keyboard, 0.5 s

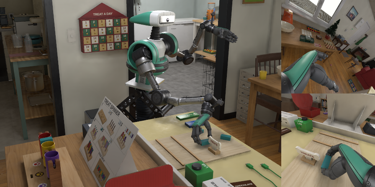R 311 755 1463, 19 88 -43, -91 0 -41, 44, tips 16 18 124, 24 77 125, 6 77 125, -10 40 58, -21 39 53. L 611 368 2259, 20 37 -90, -96 -12 -27, 96, tips 15 12 123, 21 -106 124, 4 -106 125, -13 -107 122, -28 -104 102. Base. Camera 1592, 0 32 95, 100 1 0

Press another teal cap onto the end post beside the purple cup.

R> a23 r60 s17 i1 x15 thumb 0 2 -1 middle 0 -1 0 ring 0 1 -1 little -1 1 -2
